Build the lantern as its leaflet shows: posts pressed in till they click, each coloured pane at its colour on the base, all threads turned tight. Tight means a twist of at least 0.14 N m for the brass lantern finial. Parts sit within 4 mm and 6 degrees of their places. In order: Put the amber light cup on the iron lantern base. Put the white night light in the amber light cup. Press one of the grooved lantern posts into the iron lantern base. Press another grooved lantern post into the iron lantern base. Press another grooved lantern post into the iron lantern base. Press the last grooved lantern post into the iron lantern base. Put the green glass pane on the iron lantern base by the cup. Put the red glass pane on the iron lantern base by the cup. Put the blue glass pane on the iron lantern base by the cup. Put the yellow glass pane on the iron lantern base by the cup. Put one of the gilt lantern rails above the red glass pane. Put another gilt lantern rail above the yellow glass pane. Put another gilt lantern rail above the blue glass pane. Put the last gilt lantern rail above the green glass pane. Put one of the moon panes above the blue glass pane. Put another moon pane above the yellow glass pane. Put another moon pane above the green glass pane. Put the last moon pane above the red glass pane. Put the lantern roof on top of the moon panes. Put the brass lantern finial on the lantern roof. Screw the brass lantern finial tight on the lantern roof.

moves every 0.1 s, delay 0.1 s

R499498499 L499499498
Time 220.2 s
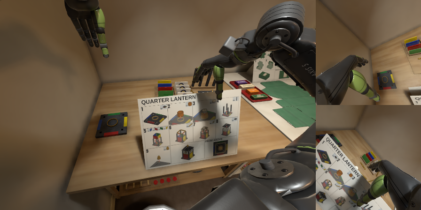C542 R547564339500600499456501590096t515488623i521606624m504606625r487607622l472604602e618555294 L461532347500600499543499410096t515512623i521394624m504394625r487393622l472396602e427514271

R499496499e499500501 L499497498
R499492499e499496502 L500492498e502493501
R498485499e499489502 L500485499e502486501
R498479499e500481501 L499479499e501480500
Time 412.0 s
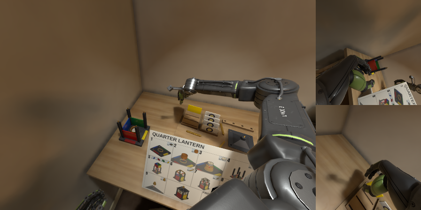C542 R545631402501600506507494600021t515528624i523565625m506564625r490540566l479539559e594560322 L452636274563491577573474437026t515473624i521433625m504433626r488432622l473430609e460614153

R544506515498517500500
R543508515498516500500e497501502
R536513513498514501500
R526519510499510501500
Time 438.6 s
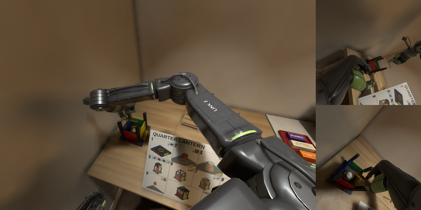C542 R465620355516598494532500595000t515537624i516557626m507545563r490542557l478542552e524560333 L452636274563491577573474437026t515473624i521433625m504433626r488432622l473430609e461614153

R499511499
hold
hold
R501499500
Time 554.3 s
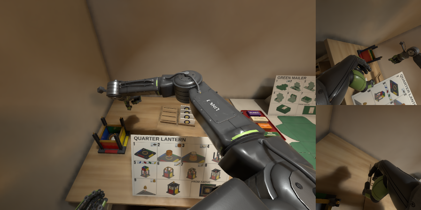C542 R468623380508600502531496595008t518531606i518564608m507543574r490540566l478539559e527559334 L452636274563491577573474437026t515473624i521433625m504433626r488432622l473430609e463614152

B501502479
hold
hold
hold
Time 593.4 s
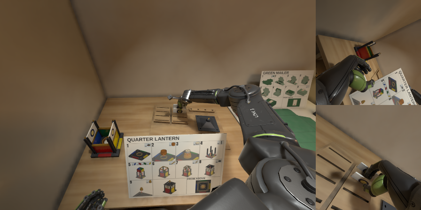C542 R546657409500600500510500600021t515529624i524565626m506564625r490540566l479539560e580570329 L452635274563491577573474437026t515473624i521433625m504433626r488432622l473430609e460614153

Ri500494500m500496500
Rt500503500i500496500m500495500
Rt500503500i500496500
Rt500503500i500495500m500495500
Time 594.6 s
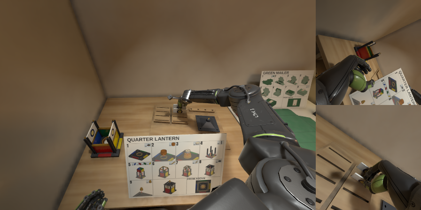C542 R546657409500600500510500600000t515538624i524553625m506553625r490540564l479539559e580570329 L452635274563491577573474437026t515473624i521433625m504433626r488432622l473430609e460614153

R498477498i498493497r500500497l501501497
R494469497
R483470492r500500497l500500498
R468475486500499500500l500500498
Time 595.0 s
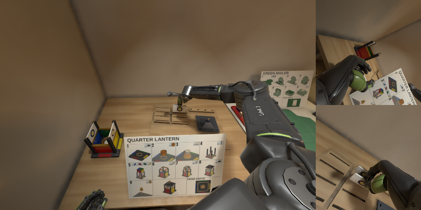C542 R544648408500600500510500600000t515538624i523553625m506553625r490540561l479540555e582565328 L452636274563491577573474437026t515473624i521433625m504433626r488432622l473430609e461614153

R458481481500498500500
R455484480m500494497r500501498l500501498e487492506
R454485480500499500500e483491507
R455485479500498500500e480492508
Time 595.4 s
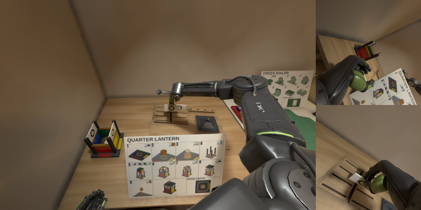C542 R526640401500600500508500600000t515538624i524553625m506553625r490540558l479540553e579561330 L452636274563491577573474437026t515473624i521433625m504433626r488432622l473430609e460614153

R455484479r500501498l500501498
R455484480500499500500
R454485479499498500500
R454485480r499502499e471493506
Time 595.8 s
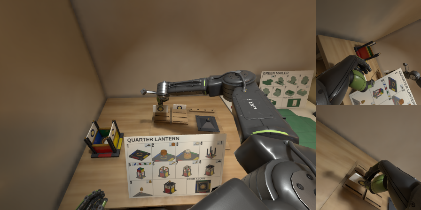C542 R506633393500600500506500600000t515538624i524553625m506553625r490542556l478541551e570558333 L452636274563491577573474437026t515473624i521433625m504433626r488432622l473430609e461614153

R454485480500498500500e470492505
R454485479e467492504
R455485479500499500500
R455484480500498500500
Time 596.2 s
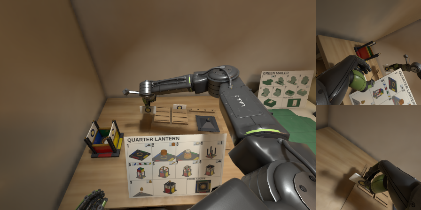C542 R488628385500600500503500600000t515538624i524553625m506553625r490543556l478541551e557555336 L452635274563491577573474437026t515473624i521433625m504433626r488432622l473430609e461614153

R455485479
R455485479500499500500e463494497
R456485480500499501500e463492495
R456484480500498500500
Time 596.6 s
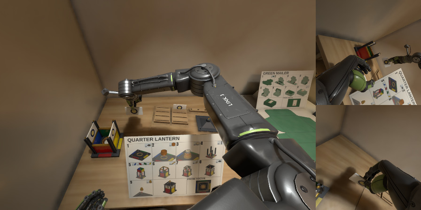C542 R466621376500600500501500600000t515538624i524553625m506553625r490543556l478541551e542553336 L452635274563491577573474437026t515473624i521433625m504433626r488432622l473430609e461614153

R455484479500498500500
R455484479
R457486480500499500500
R458486481500498500500e461496483
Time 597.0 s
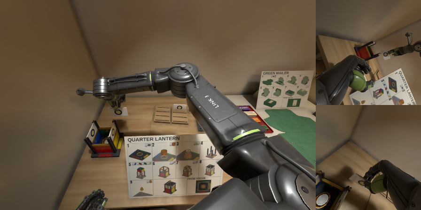C542 R446615368500600500499500600000t515538624i524553625m506553625r490543556l478541551e524552332 L452635274563491577573474437026t515473624i521433625m504433626r488432622l473430609e461614153

R462488482
R467492484501499501500e470507484
R478501489500499501500e479515489
R489508495e488517494
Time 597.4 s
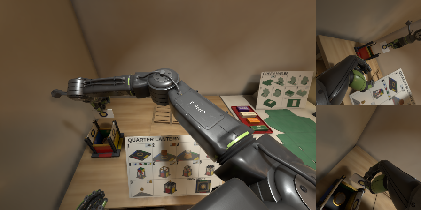C542 R430612361500600500497500600000t515538624i524553625m506553625r490543556l478541551e509553325 L452636274563491577573474437026t515473624i521433625m504433626r488432622l473430609e462614153

R498508499e497515499
R501503499
hold
R501499499
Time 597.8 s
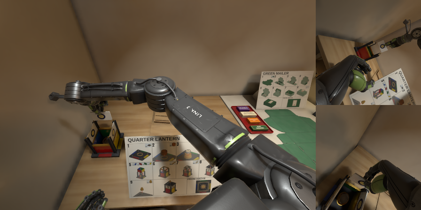C542 R428614360500600500496500600000t515538624i524553625m506553625r490543556l478541551e506558323 L452636274563491577573474437026t515473624i521433625m504433626r488432622l473430609e461614153

hold
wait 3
R503498500
R504498500
hold
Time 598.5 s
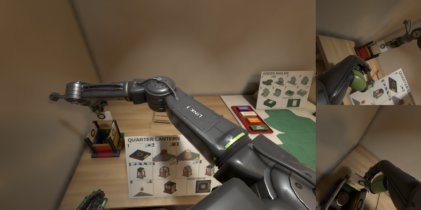C542 R428614360499600500496500600000t515538624i524553625m506553625r490543556l478541551e506558324 L452636274563491577573474437026t515473624i521433625m504433626r488432622l473430609e461614153

hold
hold
R501499500503501500500
R500500501505502500500
R500504500e497509498
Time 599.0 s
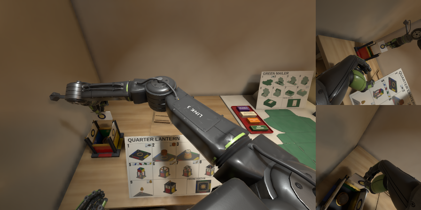C542 R428614360500600501497499600000t515538624i524553625m506553625r490543556l478541551e506558324 L452636274563491577573474437026t515473624i521433625m504433626r488432622l473430609e461614153

R501508500e498513499
R502506500501500500500 Le498501499
hold
hold
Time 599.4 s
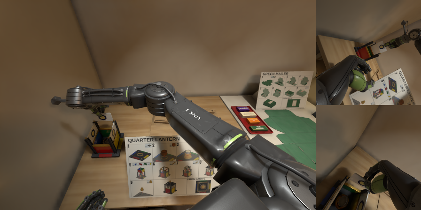C542 R428617361500600505498495600000t515538624i524553625m506553625r490543556l478541551e506562323 L452636274563491577573474437026t515473624i521433625m504433626r488432622l473430609e461614153

hold
hold
hold
R500500499500500499500
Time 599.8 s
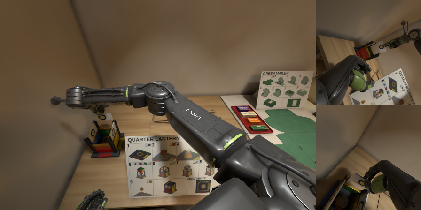C542 R428617361500600505498495600000t515538624i524553625m506553625r490543556l478541551e506562324 L452636274563491577573474437026t515473624i521433625m504433626r488432622l473430609e461614153

R499500499
R500502499500500499500e497507497
R501504499e499511498
R501505500e501506499
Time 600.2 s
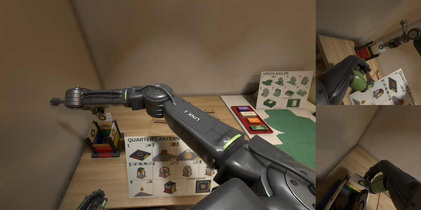C542 R428619361501600505498495600000t515538624i524553625m506553625r490543556l478541551e505564323 L452636274563491577573474437026t515473624i521433625m504433626r488432622l473430609e461614153

R502505500e501504500
R502502499
hold
hold
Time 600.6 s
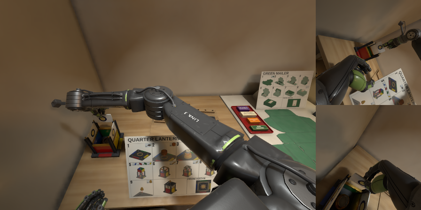C542 R428620361501600505498495600000t515538624i524553625m506553625r490543556l478541551e504566322 L452636274563491577573474437026t515473624i521433625m504433626r488432622l473430609e461614153

hold
hold
R501505500
R501512500
R501517499
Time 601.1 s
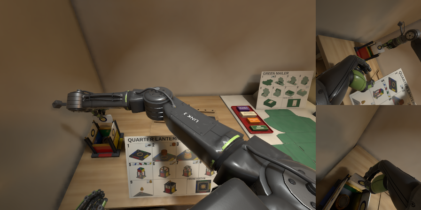C542 R428622361501600505498495600000t515538624i524553625m506553625r490543556l478541551e504566322 L452636274563491577573474437026t515473624i521433625m504433626r488432622l473430609e461614153

R501519499
R501519499
R501515500
R502511500
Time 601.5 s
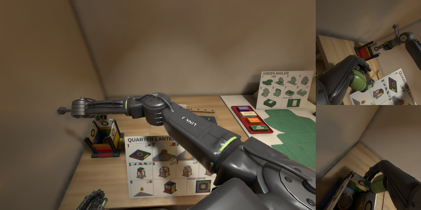C542 R428631361501600505498495600000t515538624i524553625m506553625r490543556l478541551e504571321 L452636274563491577573474437026t515473624i521433625m504433626r488432622l473430609e461614153

R502508500
hold
hold
Rt501511496i499495498m499493496
hold
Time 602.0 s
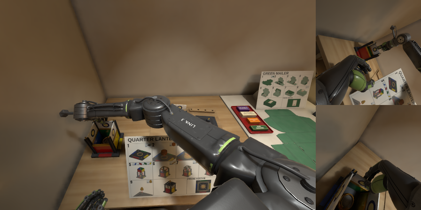C542 R428634361501600505498495600000t515538624i524553625m506553625r490543556l478541551e503574320 L452636274563491577573474437026t515473624i521433625m504433626r488432622l473430609e461614153

hold
Rt501506498i499497499m500497498
Rt500501500i499500500m501500500
R501500500t500498500i500502500m500502500
Rt500496500i500504500m500504500
Rt500491500i501512501m500511500r500499502l500499501
Rt500491500i500511500r501496503l501498505
Rt500495501i500507500r500499505l500499504
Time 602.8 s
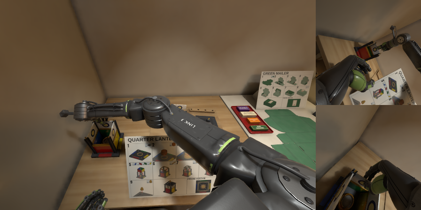C542 R428634361501600505498495600009t515534624i524558625m506558625r490543556l478541551e503574320 L452636274563491577573474437026t515473624i521433625m504433626r488432622l473430609e461614153

Rr500499504l500499503
R501494499r500500506l500499504
R501486499l501499504
R502475500r500500504l501500504e503485505
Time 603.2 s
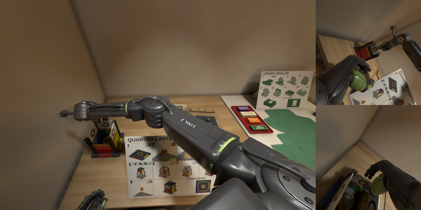C542 R428634361501600505498495600021t515529625i524565625m506565625r490541561l478540555e503573320 L452636274563491577573474437026t515473624i521433625m504433626r488432622l473430609e461614153

R503466500r500500502e504479507
R512469505
R529482514499501500500
R542494522
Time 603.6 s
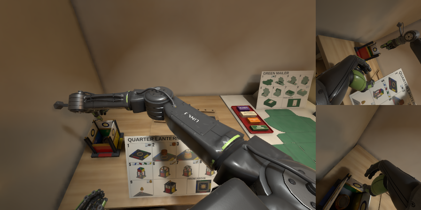C542 R428622361501600505498495600021t515529625i524565625m506565625r490540566l479539559e506566323 L452635274563491577573474437026t515473624i521433625m504433626r488432622l473430609e461614153

R547504524499501501500
R548509524e544502518
R548509523500502500500
R547508523
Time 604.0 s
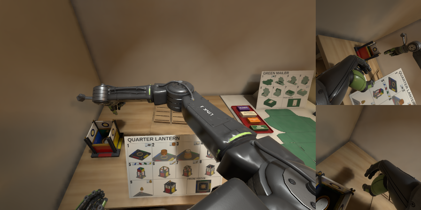C542 R449622371501600504500496600021t515529625i524565625m506565625r490540566l479539560e525566332 L452635274563491577573474437026t515473624i521433625m504433626r488432622l473430609e460614153

R547509523499501500500
R547508524499501500500e538501506
R547509524499502500500e538500503
R547509523e537501501
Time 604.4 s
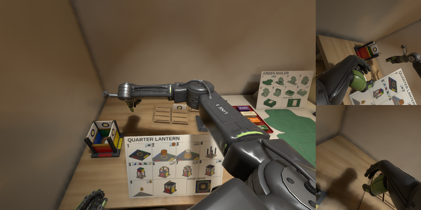C542 R469627382501600503502497600021t515529625i524565625m506565625r490540566l479539560e543568336 L452636274563491577573474437026t515473624i521433625m504433626r488432622l473430609e461614153

R547509523500501500500
R547509523500501500500
R547508523499502500500
R547508524e528499496
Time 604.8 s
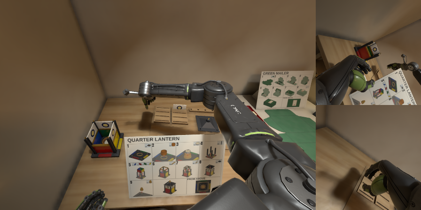C542 R490631392500600502504498600021t515529625i524565625m506565625r490540566l479539560e559569335 L452636274563491577573474437026t515473624i521433625m504433626r488432622l473430609e461614153

R546508524500501500500
R547508523500501500500
R546508522500502500500
R547509523500502500500
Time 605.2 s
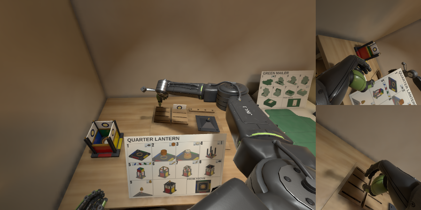C542 R510635402500600501506499600021t515529625i524565625m506565625r490540566l479539560e570570332 L452635274563491577573474437026t515473624i521433625m504433626r488432622l473430609e460614153

R547509524
R546508524500501500500e511500496
R545508522500502500500
R541508520
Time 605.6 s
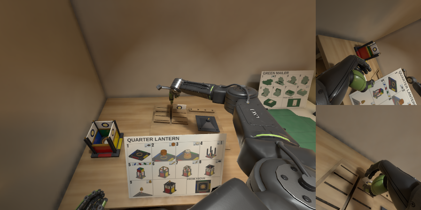C542 R531640412500600500508500600021t515529625i524565625m506565625r490540566l479539560e576571330 L452636274563492577573474437026t515473624i521433625m504433626r488432622l473430609e460614153

R533511516500501500500
R522512511
R511514505
R503510501
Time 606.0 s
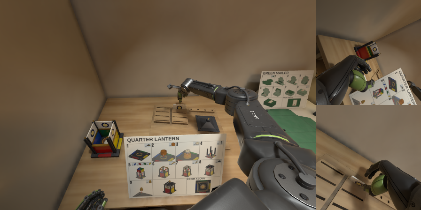C542 R546645420500600500509500600021t515529625i524565625m506565625r490540566l479539560e577574329 L452636274563492577573474437026t515473624i521433625m504433626r488432622l473430609e460614153

R500504500
hold
hold
hold
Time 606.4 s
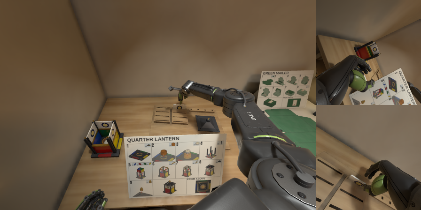C542 R547648420500600500509500600021t515529625i524565625m506565625r490540566l479539560e576575330 L452636274563491577573474437026t515473624i521433625m504433626r488432622l473430609e460614153

hold
hold
R499498499
R498498498
R497498498
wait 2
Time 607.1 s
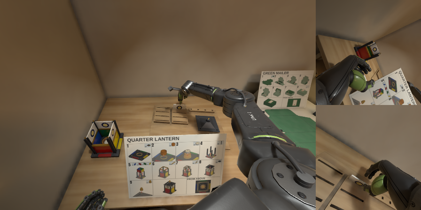C542 R547648420500600500509500600021t515529625i524565625m506565625r490540566l479539560e576575330 L452636274563491577573474437026t515473624i521433625m504433626r488432622l473430609e460614153

hold
R500504499
R500510499
R500515499499500500500
R500516500
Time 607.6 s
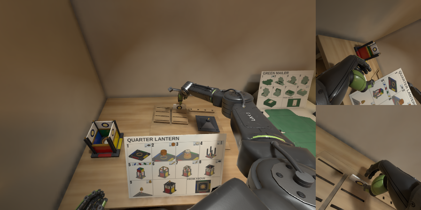C542 R547650420500600500510500600021t515529625i524565625m506565625r490540566l479539560e575577330 L452636274563491577573474437026t515473624i521433625m504433626r488432622l473430609e460614153

R500514500
R499510499
hold
hold
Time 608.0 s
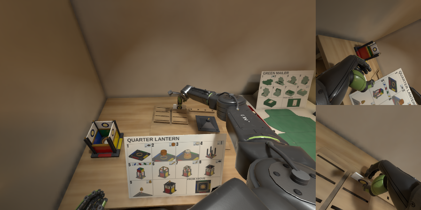C542 R547657420500600499509501600021t515529625i524565625m506565625r490540566l479539560e571580330 L452636274563491577573474437026t515473624i521433625m504433626r488432622l473430609e460614153

R500499499
R500499499
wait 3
Rt500506500i500495500m500496500
hold
Rt500506500i500495500m500496500
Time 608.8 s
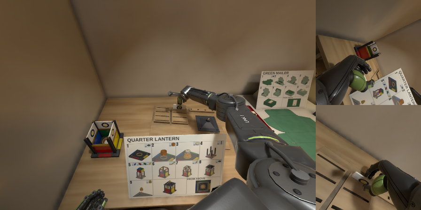C542 R547658420500600499509501600019t515530625i524564625m506564625r490540566l479539560e571581330 L452636274563491577573474437026t515473624i521433625m504433626r488432622l473430609e460614153

Rt500506500i500495500m500496500
Rt500505500i500495500m500496500
Rt500506500i500494500m500496501
Rt500506499i500494499m500495500
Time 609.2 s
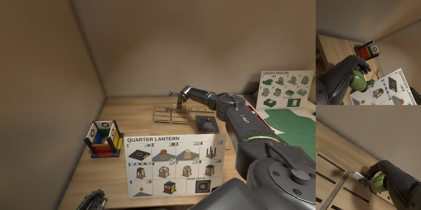C542 R547658420500600499509501600006t515537625i524557626m506559625r490540566l479539560e571581330 L452636274563491577573474437026t515473624i521433625m504433626r488432622l473430609e460614153

Rt500502500i500499500m500495500
Rt500501499m500494499
Rt501507498i499496499m500499499
Rt501513496i499493498m500497498r500500498l500500498
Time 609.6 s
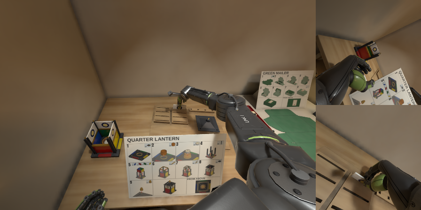C542 R547658420500600499510501600002t515538625i524555626m506555626r490540566l479539560e571581330 L452636274563491577573474437026t515473624i521433625m504433626r488432622l473430609e460614153

Rt502518494i498492497m499495497r500500497
R499494499i498491497m499494497l501500497
R499486499r500500497
R498477497m500493496r500500497l501501497e511485501
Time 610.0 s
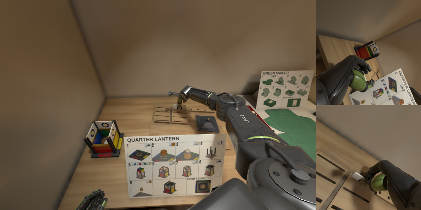C542 R547658420500600499510501600000t515541625i524555626m506555626r490540564l478539558e571580330 L452636274563491577573474437026t515473624i521433625m504433626r488432622l473430609e460614153

R495469495
R486469488r500500497l500500498
R472475478l500500498
R463481471500499500500m499493497r500501497l500500498
